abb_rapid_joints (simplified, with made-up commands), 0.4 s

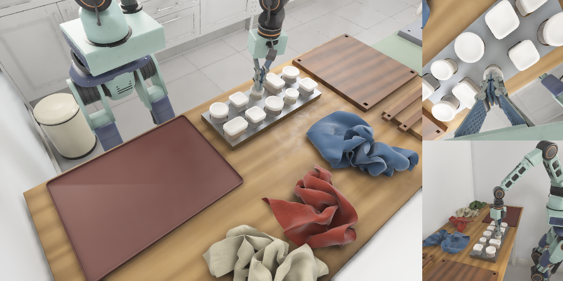R joints -58 39 -25 102 22 44 45, 417 311 77, 1 0 -100, -40 -92 0, 0. Torso joints 400. Base. Camera 868 -256 669, -48 40 -78, 62 79 2
MoveAbsJ [-58.3,39.0,-25.4,102.4,22.4,43.7,44.9], v10, fine, tool0;
g_MoveTo 0.0;
Set_torso [400.4];
Set_base [0.0,0.0,0.0];

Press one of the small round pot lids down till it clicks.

MoveAbsJ [-59.0,37.7,-25.3,101.2,21.0,45.6,44.7], v40, fine, tool0;
Set_torso [399.0];
Set_base [0.1,0.1,0.0];
